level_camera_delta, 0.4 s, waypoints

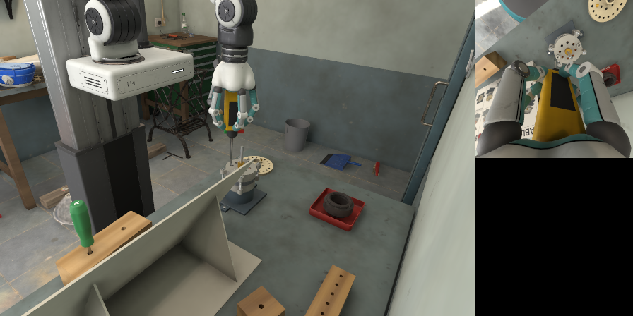R -2 296 699, -1 100 0, 88 1 -48, 39, tips 0 -28 146, 26 -9 146, 17 22 146, -15 21 146, -26 -10 146. Base. Camera 1408, 2 50 87, 100 -4 0

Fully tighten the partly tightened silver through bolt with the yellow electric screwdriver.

R477506515500500500485t500531481i461511471m474466470r525468470l537516471 B500500500
